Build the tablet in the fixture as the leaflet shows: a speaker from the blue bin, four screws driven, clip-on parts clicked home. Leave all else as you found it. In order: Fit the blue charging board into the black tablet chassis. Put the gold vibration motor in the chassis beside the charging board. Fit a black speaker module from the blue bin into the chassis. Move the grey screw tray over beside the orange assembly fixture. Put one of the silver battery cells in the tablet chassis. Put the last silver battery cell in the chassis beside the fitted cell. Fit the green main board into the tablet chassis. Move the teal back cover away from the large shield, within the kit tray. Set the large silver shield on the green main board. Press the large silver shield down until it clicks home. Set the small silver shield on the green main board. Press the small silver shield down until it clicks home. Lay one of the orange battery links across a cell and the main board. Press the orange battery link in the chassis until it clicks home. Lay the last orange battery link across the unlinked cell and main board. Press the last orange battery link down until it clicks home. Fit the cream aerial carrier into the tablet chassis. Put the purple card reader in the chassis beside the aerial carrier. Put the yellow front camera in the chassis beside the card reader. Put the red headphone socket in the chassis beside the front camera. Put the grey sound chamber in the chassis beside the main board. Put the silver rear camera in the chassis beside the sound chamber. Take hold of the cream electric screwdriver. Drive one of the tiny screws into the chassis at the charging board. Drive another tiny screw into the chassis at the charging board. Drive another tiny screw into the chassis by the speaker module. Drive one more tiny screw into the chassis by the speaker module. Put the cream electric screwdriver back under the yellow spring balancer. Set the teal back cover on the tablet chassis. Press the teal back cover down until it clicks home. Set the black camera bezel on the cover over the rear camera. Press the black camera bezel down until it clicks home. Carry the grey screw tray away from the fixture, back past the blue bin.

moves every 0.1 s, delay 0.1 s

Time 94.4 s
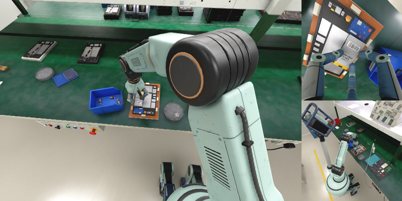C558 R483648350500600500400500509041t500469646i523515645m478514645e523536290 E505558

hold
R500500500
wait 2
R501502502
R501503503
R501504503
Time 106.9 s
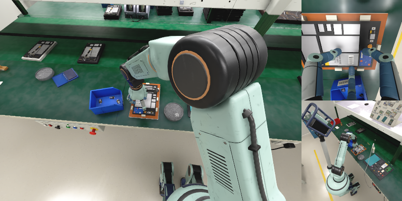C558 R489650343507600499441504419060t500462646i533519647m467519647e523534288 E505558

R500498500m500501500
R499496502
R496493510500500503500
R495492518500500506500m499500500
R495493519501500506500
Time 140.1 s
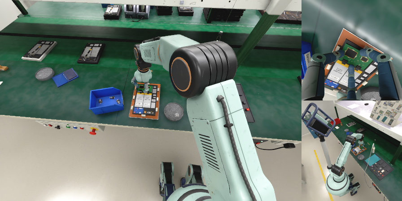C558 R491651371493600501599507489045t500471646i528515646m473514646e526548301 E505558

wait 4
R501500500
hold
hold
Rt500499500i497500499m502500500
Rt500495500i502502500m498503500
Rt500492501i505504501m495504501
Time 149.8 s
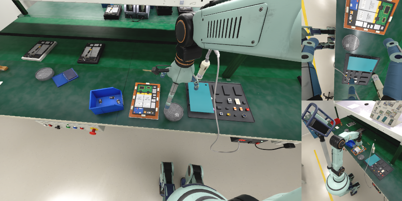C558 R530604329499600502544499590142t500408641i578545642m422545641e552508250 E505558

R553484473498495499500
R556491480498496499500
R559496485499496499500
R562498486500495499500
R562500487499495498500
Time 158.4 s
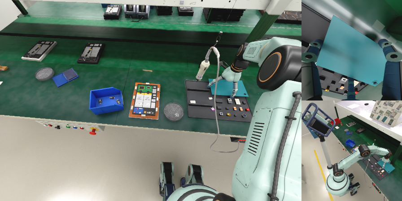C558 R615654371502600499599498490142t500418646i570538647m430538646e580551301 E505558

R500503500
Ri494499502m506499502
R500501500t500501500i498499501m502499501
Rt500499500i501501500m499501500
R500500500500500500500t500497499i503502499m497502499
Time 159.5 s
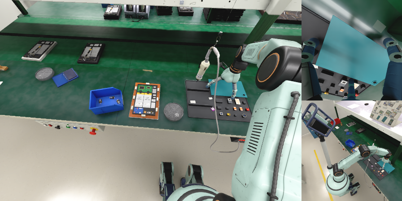C558 R615655371503600500599497490142t500410642i577544643m423543642e581552302 E505558

Rm500501500
hold
hold
R500498500
R500496500
R500491500
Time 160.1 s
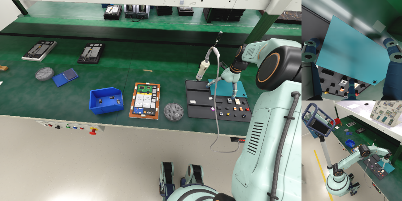C558 R615655371503600500599497490142t500411643i577544643m423545642e581552302 E505558

R500485500
R500480500
R500479500
R500485500
hold
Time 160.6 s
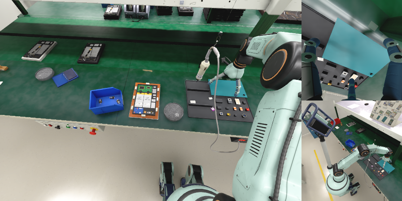C558 R615646371503600500599497490142t500411643i577544643m423545642e580548300 E505558

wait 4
Rt500501501i499500501m501499501
Rt500503502i497498502m503498502
Rt500506503i495497503m505497503
Rt500506503i495497503m505497503
hold
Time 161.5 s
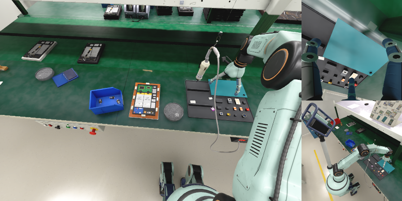C558 R615646371503600500599497490142t500414644i574543644m425543644e580548300 E505558

hold
hold
hold
R500489493500498500500
R499477484501495501500
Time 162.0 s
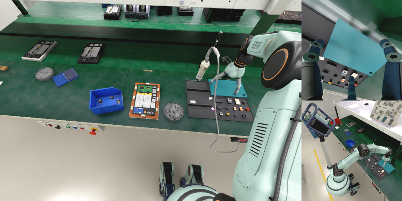C558 R615645371503600500599497490142t500418647i571541646m429541646e579548299 E505558

R498471467501490501500
R497473453501485501500
R496474445501483502500
R496475443501483502500
R496475442501483502500
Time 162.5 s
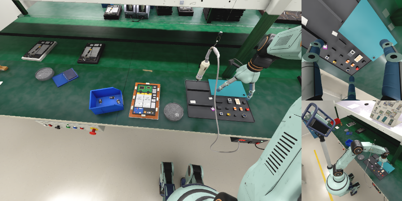C558 R613631349500600503599499514142t500418647i571541646m429541646e575529284 E505558

R496475443501483502500
R496475443500483502500
R496475443500483502500
R494475444500483502500
R490476446500483502500
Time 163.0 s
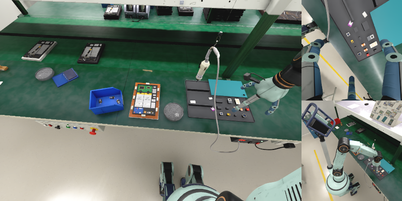C558 R610617318496600506590501544142t500418647i571541646m429541646e565512259 E505558

R476479455499483503500
R461482467499483503500
R448489485499483503500
R441495500499483503500
R438498509499483503500
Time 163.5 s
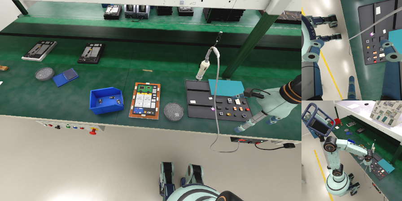C558 R590609301490599505571504570142t500418647i571541646m429541646e550505240 E505558

R439499511500483503500
R438500512500482504500
R438500512500483504500
R440503514500483504500
R442508517499483504500
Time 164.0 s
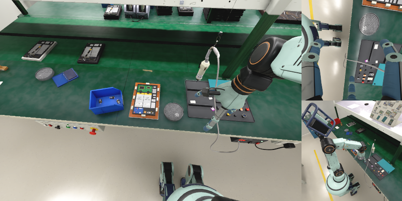C558 R558609307486599500546506589142t500418647i571541646m429541646e551505233 E505558

R451521524499483504500
R465534530500483504500
R480546534499483504500
R493551534499483503500
R502551534500483503500
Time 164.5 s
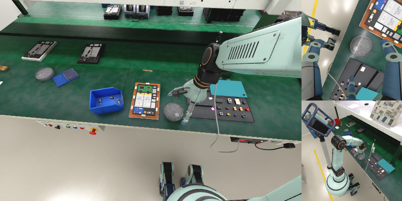C558 R539625322482598492514511598142t500418647i571541646m429541646e553509255 E505558

R508547533500484502500
R517533528500490501500
R524515519
R520506510
R511506505501500500500
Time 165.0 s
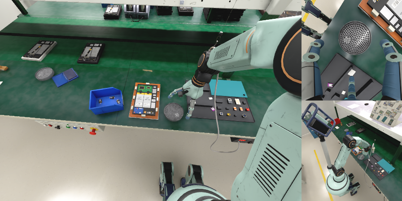C558 R547642335481597488496512599142t500418647i571541646m429541646e555521279 E505558

R504505503
hold
hold
hold
hold
R501508502
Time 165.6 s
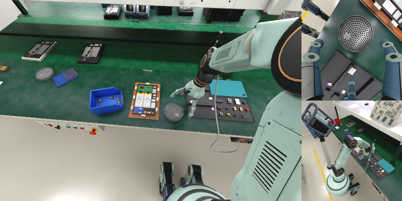C558 R549643336481597488496511599142t500418647i571541646m429541646e556523281 E505558

R502515503
R502515502
R501512501
R500508500
R500506500
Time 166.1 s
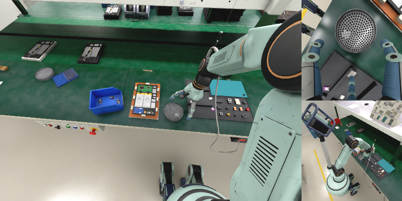C558 R550650337481597488496511599142t500418647i571541646m429541646e556526285 E505558

hold
hold
R500501502
R501501505m500500501
R502501508
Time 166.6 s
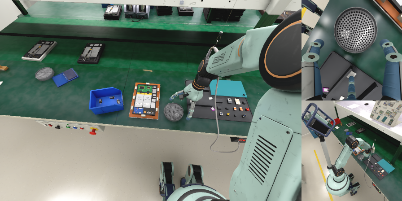C558 R550651338481598489496511599142t500418647i571541646m429540646e556526286 E505558

R502501510
R502501511m501501500
R503501511m501502500
R503501511
R503500511
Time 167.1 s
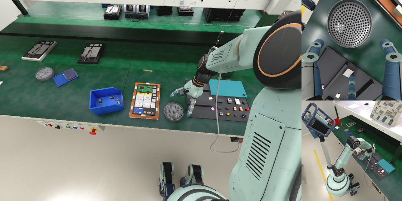C558 R551651343481597488496511599142t500418647i571541646m429541647e557529288 E505558

R503500511
R502500510
R501500507
hold
R501498500
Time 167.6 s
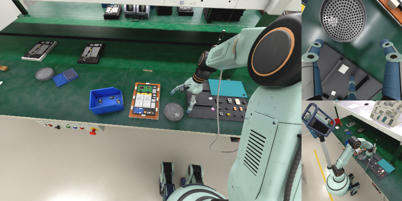C558 R552651348481597488496511599142t500418647i571541646m429542647e558531291 E505558

R500496500
R500493500
R500489500
R500486500
R500486500
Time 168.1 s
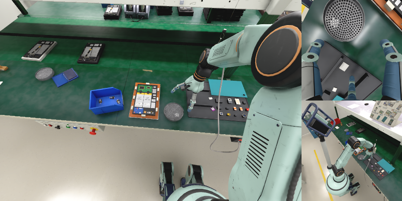C558 R552647348481597489496511599142t500418647i571541646m429542647e557530290 E505558

R500491500
hold
hold
hold
hold
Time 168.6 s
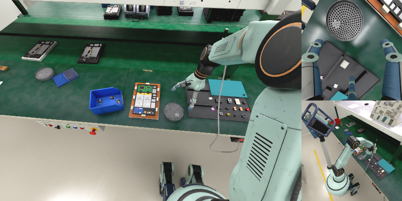C558 R552644348481597488496511599142t500418647i571541646m429542647e557528288 E505558

hold
R499502489
R497504478
R496506471
R496508471500499500500
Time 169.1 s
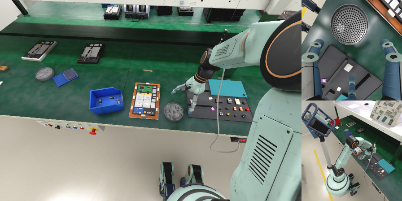C558 R551645342481597489496511599142t500418647i571541646m429542647e557526286 E505558

R497511479
R498512489
R499510496
R500506499
R500504499
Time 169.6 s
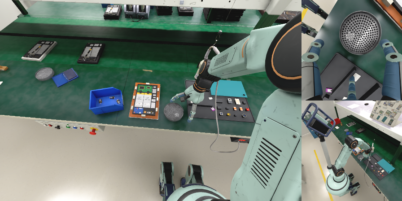C558 R550650334481597488495511599142t500418647i571541646m429542647e557525283 E505558

R500502500m500499499
R500501502
R501501504
R501501505
R501501507
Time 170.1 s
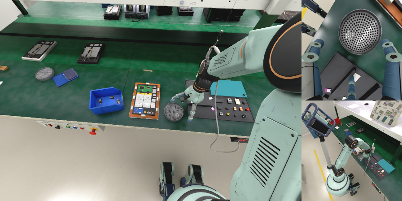C558 R550651335481598489495511599142t500418647i571541646m430539646e557525284 E505558

R501501508
R502501508m499502500
R502501507
R501501508m499503500
R501501508
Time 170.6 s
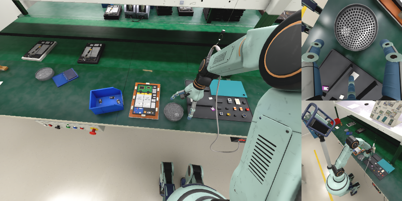C558 R551651338481598488495511599142t500418647i571541646m429539647e557527286 E505558

R501501508
R501501505m500502500
hold
R500500499m501502500
R500498498
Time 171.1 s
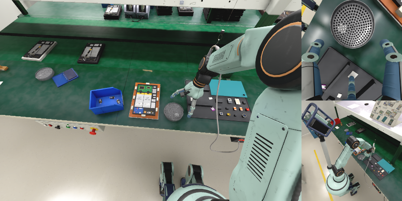C558 R552651341481598489495511599142t500418647i571541646m428541647e557528288 E505558

R500493499m501501500
R500488500m500499500
R501486500
R501486500m500499500
R500491500m500499500
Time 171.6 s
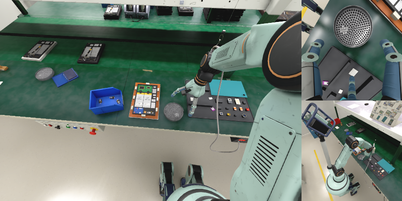C558 R552646340481597488495511599142t500418647i571541646m429542647e557526285 E505558

hold
R500499500
hold
hold
hold
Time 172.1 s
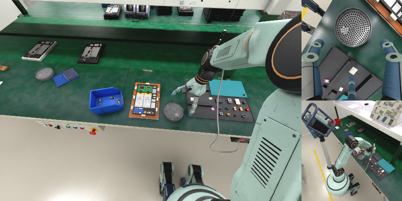C558 R552644340481597488495511599142t500418647i571541646m429541647e557525284 E505558

R500500501t500512500i489493500m510494500
R501501502501501500500
R502501502501501499500t500511500i490494500m509495500
R503500503502501499500t500507500i490494500m509495500
R504500505503501499500t500506500i490494500m509495500
R505501505503501498500t500505500i490494500m509495500
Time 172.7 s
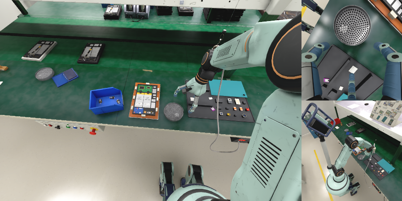C558 R552644341482598490496509599118t500432647i557533647m442534647e557525283 E505558

R506502506504502497500t500505500i490494500m509495500
R506501507504502497500t500507500i490494500m509495500
R507501507504502498500t500508499i490494499m509495499
R508502508505502497500t500509500i490495496m509494499
R509502509506502497500t500509500i496498499m510494495
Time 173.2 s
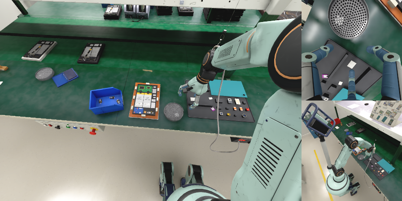C558 R556645345486599497500503600088t500443647i542524646m456526647e557524283 E505558

R508501509506502497500t500509500i496498497m504497499
R508502509505503496500t500510498m504498497
R508502509505503496500t500503500i494497498m505497498
R508502509505502497500t500512498i484491493m518490492
R508501509505502497500t500505499i497498499m503499499
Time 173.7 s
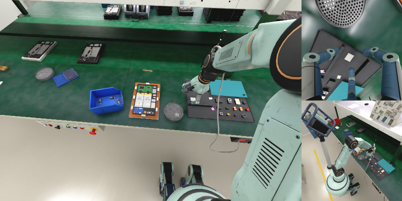C558 R561646350492599508504493600066t500456646i534520643m466520643e558524283 E505558

R508501508505502497500t500514496i490494496m510494497
R507501507504502497500t500498497i509505503m491505503
R506502506504502497500i509505502
R505502506503502497500t500493499
R505501505503502498500m496503500
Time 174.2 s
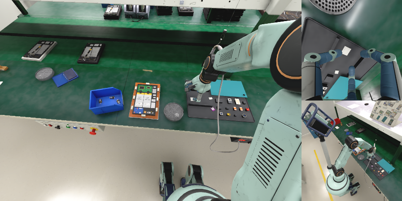C558 R565647354498599516507484599056t500463642i530517641m470517642e558524283 E505558

R504500504502501498500
R503500502
R501501501501500499500
hold
hold
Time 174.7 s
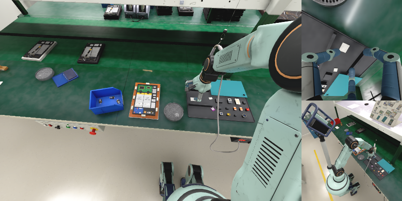C558 R567647356501598519508481598064t500460642i534520642m466520642e558525283 E505558

hold
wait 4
R501509501498501500500
R501517501496501501500
R500518501496500501500
R500514501
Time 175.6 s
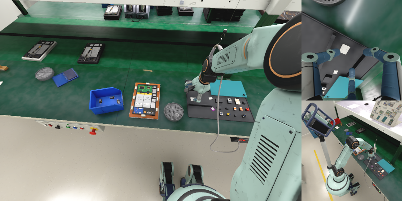C558 R567651356501599516509484598064t500460642i534520642m466520642e558527286 E505558

R500510500499500500500
R500507500
hold
hold
R500502502
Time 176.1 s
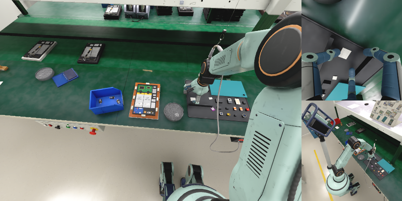C558 R567655357501599514509486599064t500460641i534520642m466520642e559530289 E505558

R500502504
R500502506t500500501
R501502508
R501502508
R501502508t500503500
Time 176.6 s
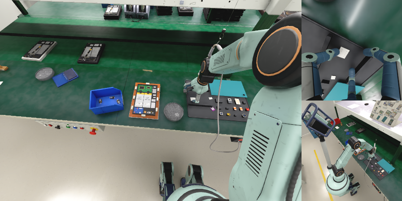C558 R567655359501599513509487599065t500458642i534520642m466520642e559531291 E505558

R500502507
R500502506t500503500
R500502504
hold
Rt500502500
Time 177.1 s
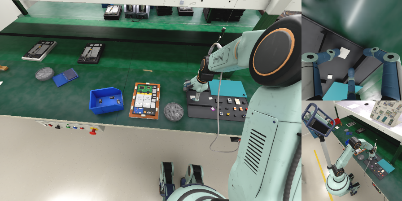C558 R568655361501599513509487599063t500460642i534520642m466518641e559532292 E505558

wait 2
Rm499503501
R500501501
R500499500m499504501
R500495498498500500500t500504496i496498494m504500494
R500489495494500500500t500504494m504499494
R499489493491500501500i496498494m504497494
R499495492491499501500t500501497i496498495m504497495
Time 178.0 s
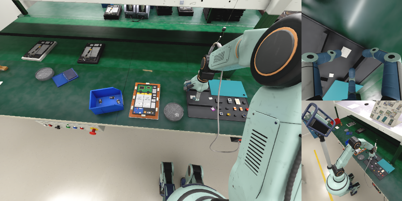C558 R568653360501600510509490599056t500465638i531518637m469519637e559531291 E505558

R500500493493499500500i497498497
R500501497497500500500t500501498
Rt500504501i495497498m505497498
Rt500512497i484491491m516491491
Rt500501499i501500500m499500500
